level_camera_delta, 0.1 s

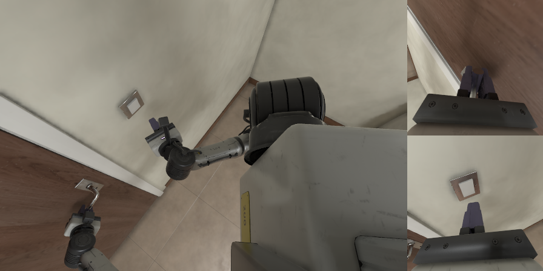R -162 531 276, -56 17 81, 82 0 57, 0. L -461 764 16, -45 61 65, -71 -69 15, 16. Base. Camera 1746, 0 91 41, 100 0 0

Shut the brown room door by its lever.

R500500501500500500500 L496490497485500509484 B500500500
